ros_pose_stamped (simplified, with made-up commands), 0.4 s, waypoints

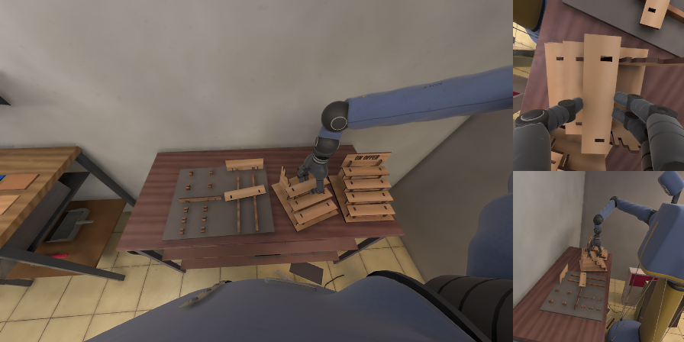R 565 -272 135, 2 0 -100, 94 33 2, 48, tips 0 -36 176, 15 34 178, -15 34 178. Camera 132 -11 794, 62 -3 -78, -5 -100 0
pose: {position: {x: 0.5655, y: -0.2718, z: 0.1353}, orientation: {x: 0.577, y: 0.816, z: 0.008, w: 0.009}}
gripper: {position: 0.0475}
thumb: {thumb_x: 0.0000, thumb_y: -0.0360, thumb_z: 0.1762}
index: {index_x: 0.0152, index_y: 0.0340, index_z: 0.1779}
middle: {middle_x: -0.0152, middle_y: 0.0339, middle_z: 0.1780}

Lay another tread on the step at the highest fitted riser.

pose: {position: {x: 0.5693, y: -0.2707, z: 0.1332}, orientation: {x: 0.577, y: 0.816, z: 0.008, w: 0.009}}
gripper: {position: 0.0326}
thumb: {thumb_x: 0.0000, thumb_y: -0.0229, thumb_z: 0.1728}
index: {index_x: 0.0152, index_y: 0.0232, index_z: 0.1758}
middle: {middle_x: -0.0152, middle_y: 0.0230, middle_z: 0.1758}
